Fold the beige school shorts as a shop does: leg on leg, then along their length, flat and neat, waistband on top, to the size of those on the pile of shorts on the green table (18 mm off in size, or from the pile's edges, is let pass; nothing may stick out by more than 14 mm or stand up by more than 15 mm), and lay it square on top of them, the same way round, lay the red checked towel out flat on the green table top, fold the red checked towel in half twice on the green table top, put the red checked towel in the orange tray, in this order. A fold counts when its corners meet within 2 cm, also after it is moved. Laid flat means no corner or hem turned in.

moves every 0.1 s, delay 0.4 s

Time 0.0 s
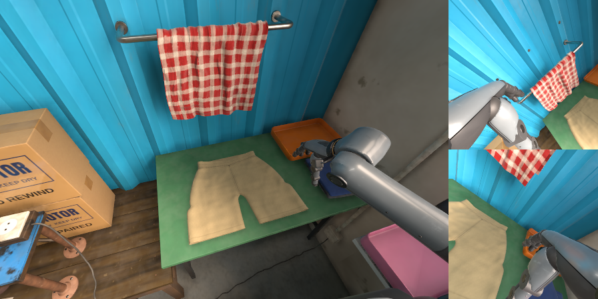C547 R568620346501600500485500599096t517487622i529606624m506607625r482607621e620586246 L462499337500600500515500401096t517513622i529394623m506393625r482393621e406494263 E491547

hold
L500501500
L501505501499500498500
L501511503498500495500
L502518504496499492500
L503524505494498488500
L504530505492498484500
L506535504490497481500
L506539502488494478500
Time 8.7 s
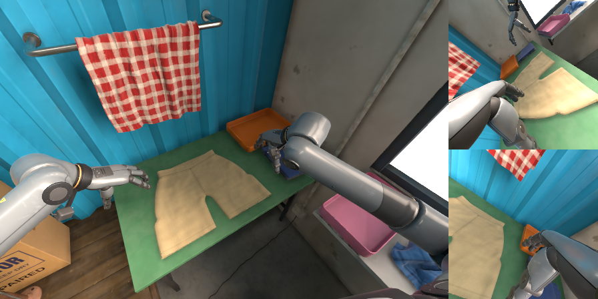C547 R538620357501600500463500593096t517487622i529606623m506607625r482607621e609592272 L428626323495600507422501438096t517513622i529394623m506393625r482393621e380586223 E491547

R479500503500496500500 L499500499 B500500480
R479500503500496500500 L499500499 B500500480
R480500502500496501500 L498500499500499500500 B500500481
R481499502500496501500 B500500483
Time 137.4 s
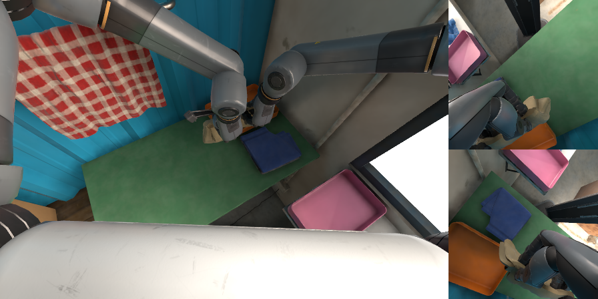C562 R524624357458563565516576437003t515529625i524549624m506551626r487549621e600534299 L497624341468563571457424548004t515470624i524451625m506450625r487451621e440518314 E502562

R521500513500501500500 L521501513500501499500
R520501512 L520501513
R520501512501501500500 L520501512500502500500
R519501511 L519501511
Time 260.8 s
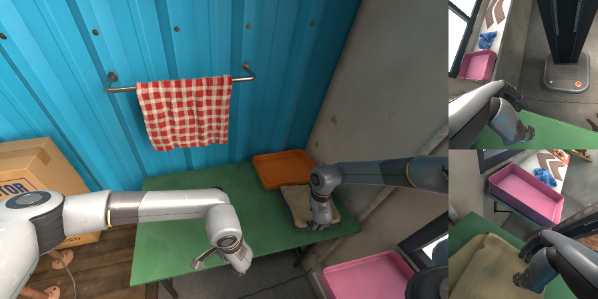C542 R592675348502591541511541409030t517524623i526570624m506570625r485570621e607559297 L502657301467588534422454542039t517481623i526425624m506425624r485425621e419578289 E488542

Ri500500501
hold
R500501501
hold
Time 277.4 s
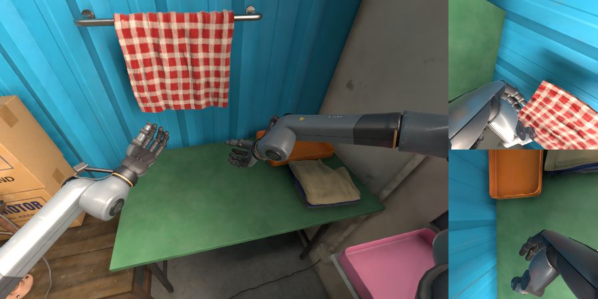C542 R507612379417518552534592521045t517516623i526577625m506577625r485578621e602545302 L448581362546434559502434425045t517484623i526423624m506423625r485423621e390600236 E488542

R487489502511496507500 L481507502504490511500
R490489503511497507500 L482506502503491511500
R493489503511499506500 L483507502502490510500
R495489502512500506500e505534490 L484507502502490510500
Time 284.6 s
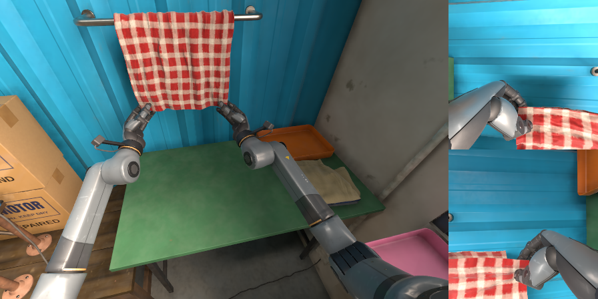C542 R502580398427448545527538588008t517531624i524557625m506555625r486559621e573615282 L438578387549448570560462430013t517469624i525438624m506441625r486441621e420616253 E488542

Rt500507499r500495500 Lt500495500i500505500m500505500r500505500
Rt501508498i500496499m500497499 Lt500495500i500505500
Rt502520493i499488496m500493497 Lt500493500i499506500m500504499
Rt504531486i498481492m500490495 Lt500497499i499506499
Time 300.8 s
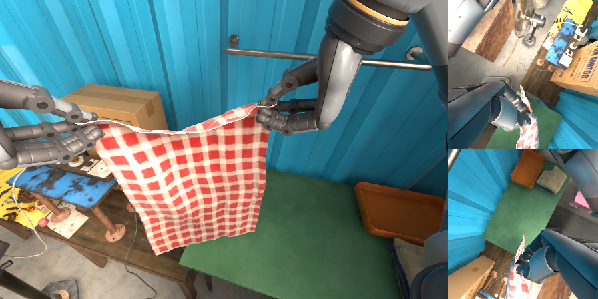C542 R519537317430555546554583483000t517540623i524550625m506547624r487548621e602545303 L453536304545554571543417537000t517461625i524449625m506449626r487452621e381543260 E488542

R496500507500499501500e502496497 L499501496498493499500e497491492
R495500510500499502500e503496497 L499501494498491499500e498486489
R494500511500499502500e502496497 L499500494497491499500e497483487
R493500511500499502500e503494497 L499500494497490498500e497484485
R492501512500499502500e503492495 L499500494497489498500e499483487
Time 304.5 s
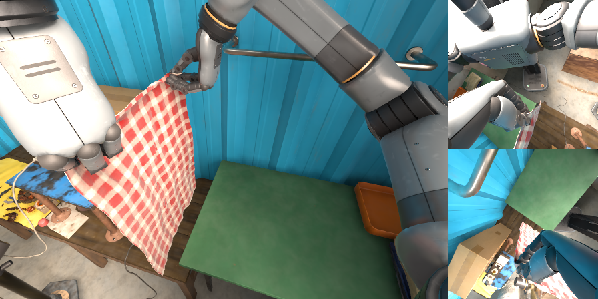C542 R476538356412534534532594487000t517540623i524551625m506547624r487548621e577543318 L456538290459583538440444557000t516461625i524449625m506449627r487452621e390516261 E488542

hold
hold
L500500499
hold
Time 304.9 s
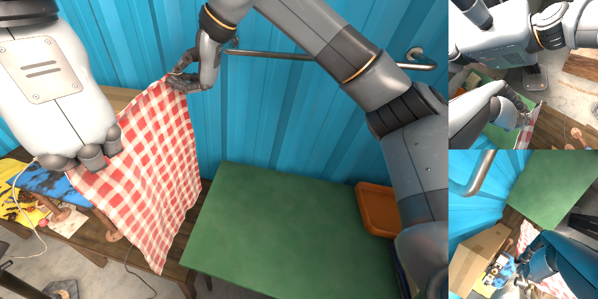C542 R476538356412534534532594487000t517540623i524551625m506547624r487548621e577543317 L456538290459583538440444557000t516461625i524449625m506449627r487452621e390516261 E488542

hold
hold
hold
hold
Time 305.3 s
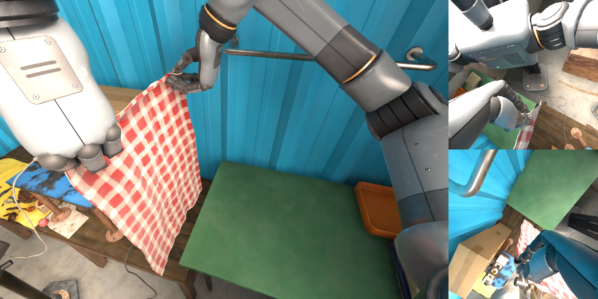C542 R476538356412534534532594487000t517540623i524551625m506547624r487548621e577543318 L456538290459583538440444557000t516461625i524449625m506449627r487452621e390516261 E488542

hold
hold
hold
hold
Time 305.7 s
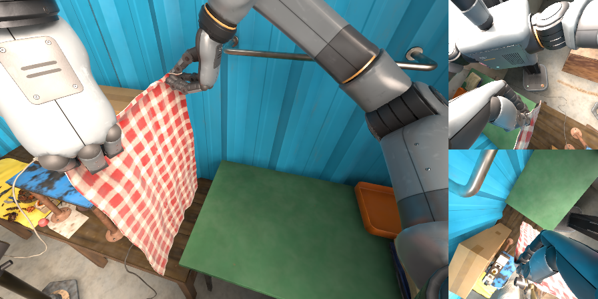C542 R476538356412534534532594487000t517540623i524551625m506547624r487548621e577543318 L456538290459583538440444557000t516461625i524449625m506449627r487452621e390516261 E488542

hold
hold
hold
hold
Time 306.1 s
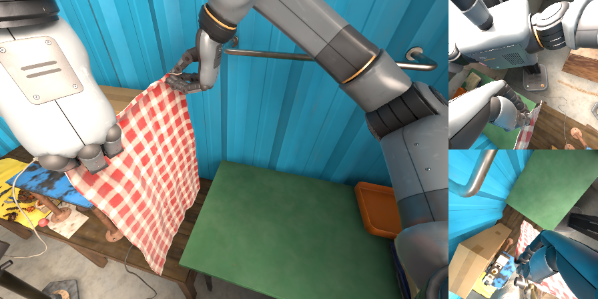C542 R476538356412534534532594487000t517540623i524551625m506547624r487548621e577543318 L456538290459583538440444557000t516461625i524449625m506449627r487452621e390516261 E488542

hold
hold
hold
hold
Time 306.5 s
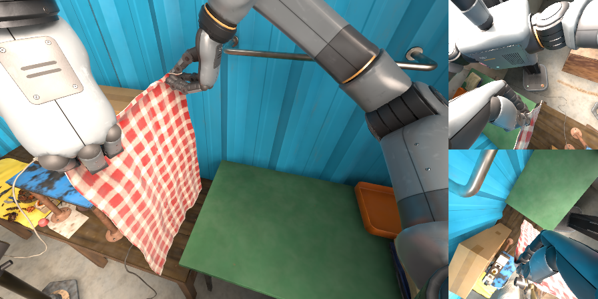C542 R476538356412534534532594487000t517540623i524551625m506547624r487548621e577543318 L456538290459583538440444557000t516461625i524449625m506449627r487452621e390516261 E488542

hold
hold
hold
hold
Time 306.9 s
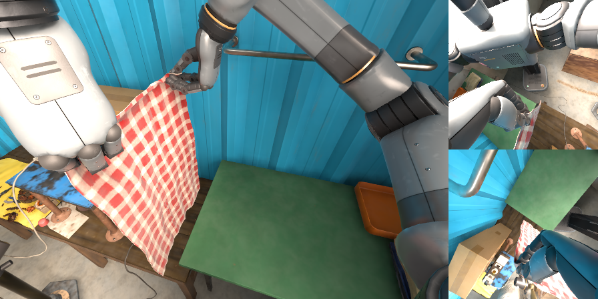C542 R476538356412534534532594487000t517540623i524551625m506547624r487548621e577543318 L456538290459583538440444557000t516461625i524449625m506449627r487452621e390516261 E488542

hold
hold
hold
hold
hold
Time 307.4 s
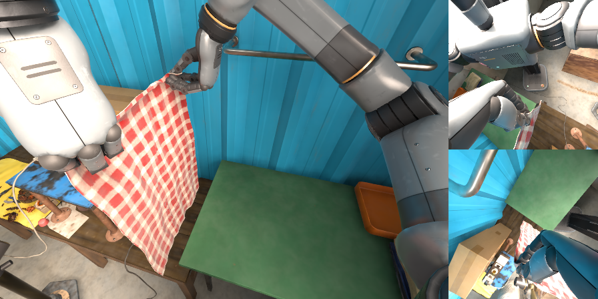C542 R476538356412534534532594487000t517540623i524551625m506547624r487548621e577543318 L456538290459583538440444557000t516461625i524449625m506449627r487452621e390516261 E488542

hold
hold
R501506500 L500506499
R501512500 L500513499
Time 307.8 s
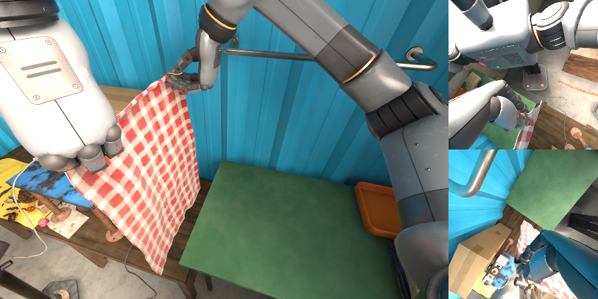C542 R476538356412534534532594487000t517540623i524551625m506547624r487548621e577543318 L456538290459583538440444557000t516461625i524449625m506449627r487452621e390516261 E488542

R501516501 L499516499499501499500
R501518501 L499517499
R501519501501500501500 L500519499
R502520500 L500519500499500499500
R502520500 L500520500
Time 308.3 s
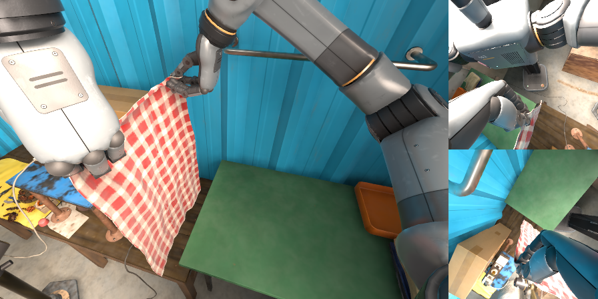C542 R476541356412534534532594487000t517540623i524551625m506547624r487548621e578544317 L456541290459583538440444557000t516461625i524449625m506449627r487452621e389517261 E488542

R502522501 L500521499499501499500
R501523501 L500523499
R501523501500500501500 L500524500e495506496
R502524501 L500524500499501499500
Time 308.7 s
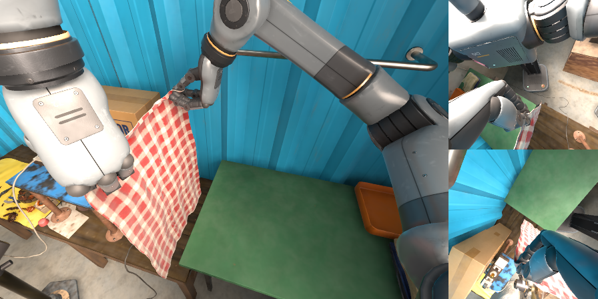C542 R476549356412533534531594488000t517540623i524551625m506547624r487548621e581548317 L456549291460584537439445557000t516461625i524449625m506449627r487452621e387520260 E488542

R502525501 L500524500
R502525501 L501525500499501499500
R502526501500501501500 L500526500499501498500
R502526501 L500526500
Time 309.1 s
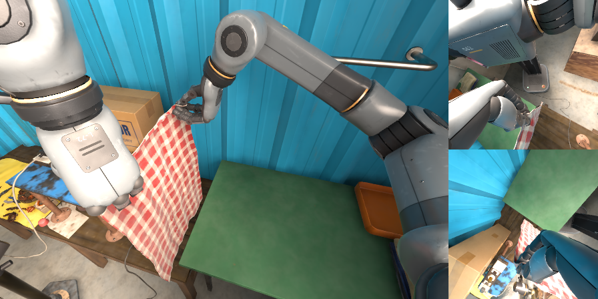C542 R476559357412533534530595488000t517540623i524551625m506547624r487548621e583553315 L457558291461584537439446558000t516461625i524449625m506449627r487452621e386523259 E488542

R502526501 L501526501499500499500
R502526502500499500500 L501526501
R503527503 L501526502499501499500
R504527507500499500500 L503527505
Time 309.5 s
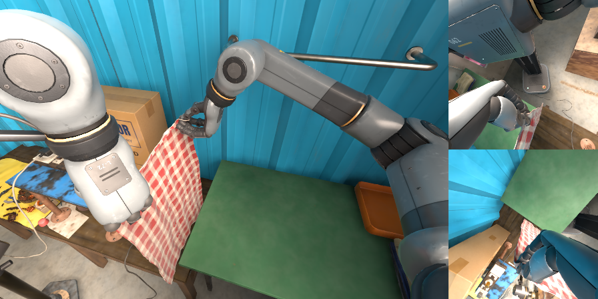C542 R476570357412532534530595488000t517540623i524551625m506547624r487548621e586558314 L457569291463586536439448559000t516461625i524449625m506449627r487452621e384527259 E488542

R505527511500498500500 L504527509499501499500
R506527515500497499500 L505528514499501499500
R507526519500497499500 L507527518499501499500
R507526521500498499500 L508527520
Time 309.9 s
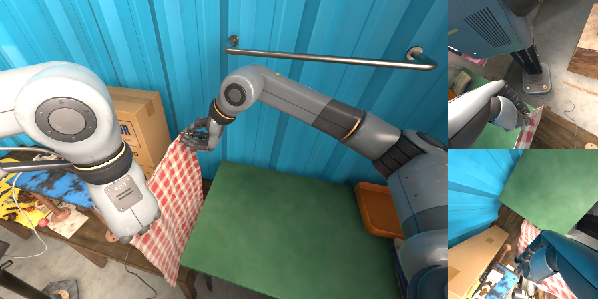C542 R477581358411532534529595489000t517540623i524551625m506547624r487548621e588563312 L457581292464586535438450560000t516461625i524449625m506449627r487452621e383532260 E488542

R508526520500498499500 L508527520500501499500e508509515
R508526518499497499500 L507526517500501498500e509510513
R507524514499497500500 L507524514
R506523509500497499500 L507524509500502499500
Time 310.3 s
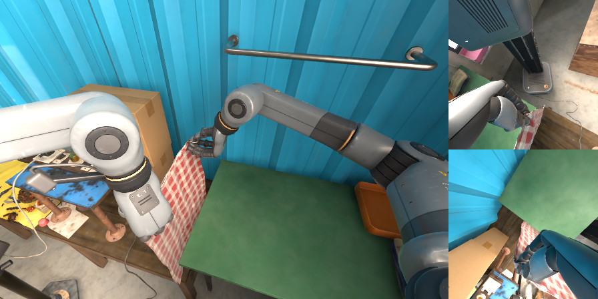C542 R479593364410532530531595490000t517540623i524551625m506547624r487548621e588568311 L459593298465587534438451561000t516461625i524449625m506449627r487452621e385537266 E488542

R507522505500497497500 L507524504
R510521501500496496500 L510523499501501500500
R514521498499496496500 L514522497501501501500
R518521496499496496500 L518522495501502501500
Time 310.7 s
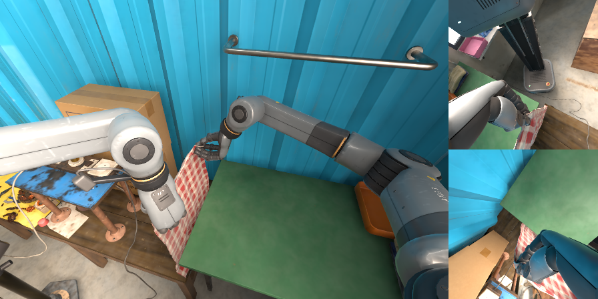C542 R482605372409534526532594490000t517541623i524551625m506547624r487548621e587572310 L463604306466588533437452562000t516461625i524449625m506449627r487452621e389542272 E488542

R521520496499495495500 L522521495501502501500
R524519495499495495500 L525520494501501501500
R526518495499496496500 L526518493502501500500
R527517493500496496500 L527518492502502500500
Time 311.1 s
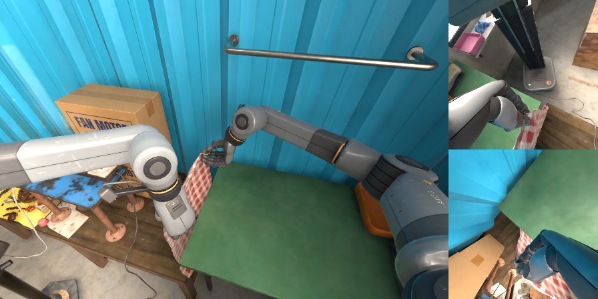C542 R487615373410539520538592492000t517541623i524551625m506547624r487548621e588575309 L467614307466588534439452563000t516461625i524450625m506449627r487452621e393547277 E488542

R527516493500495495500 L527517492
R526515493499495495500 L526516492501501501500
R524515494499496496500 L525515492501501501500
R523514494499496496500 L524514493
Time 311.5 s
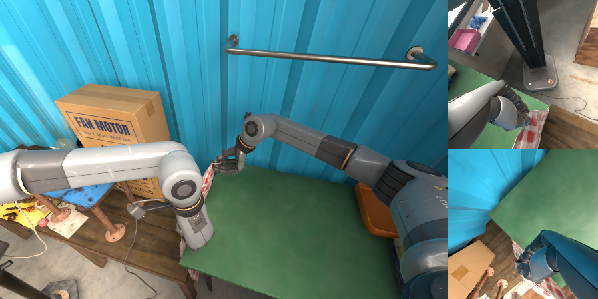C542 R497624370412545514544589493000t517541623i524551625m506547624r487548621e592576305 L477623304465586537441449563000t516461625i524449625m506449627r487452621e401552284 E488542

R522512494499496496500 L523513493501501500500
R521511494500496495500 L522511493501502500500
R520510494500496495500 L521510493501502501500
R520509494500496495500 L520510493501501501500
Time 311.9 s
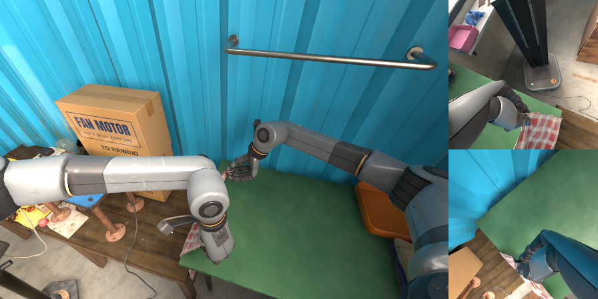C542 R509631367414551507551586496000t517540623i524551625m506547624r487548621e598575302 L489631301465585539443447563000t516461625i524449625m506449627r487452621e412557291 E488542

R520509495500497495500 L519510494501501500500
R519509495500497496500 L519509494501501500500
R518508495500497496500 L519508494501501500500
R517506495500497496500 L518507494501501500500
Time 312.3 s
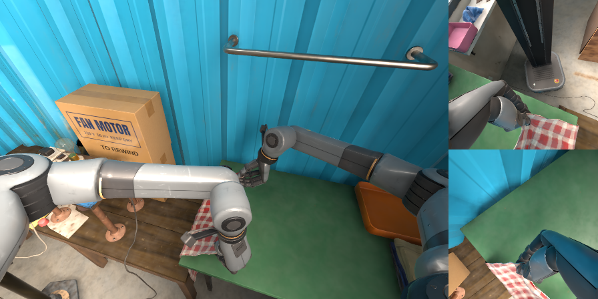C542 R518636364418557502557582499000t517540623i524550625m506547624r487548621e601574299 L499636298464584541445446564000t516461625i524449625m506449627r487452621e422561295 E488542

R517506495500497496500 L517507494501501500500
R516506495500498496500 L516506495501501501500
R515505495500498497500 L515505495
R514504496500498497500 L514505495500501500500
